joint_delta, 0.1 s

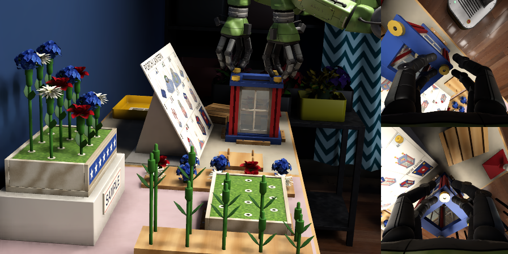R joints -15 31 38 37 129 130 -84, 638 -70 209, 5 -5 -100, -64 -77 1, 30, tips 19 -23 147, 18 23 147, -18 23 146, -18 -23 147. L joints -18 -8 74 46 121 151 90, 491 51 211, -5 -4 -100, -69 73 0, 30, tips 19 23 147, 18 -23 147, -18 -23 147, -18 23 147. Torso joints 837. Base. Camera 608 1901 537, 8 -96 -26, -100 -9 3

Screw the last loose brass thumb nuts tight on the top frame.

R501492530471535467287501t500500500i500500500m500500500r500499500 L501511470540508497796499t500500500i500500500m500501500r500500500 T494 B500500500
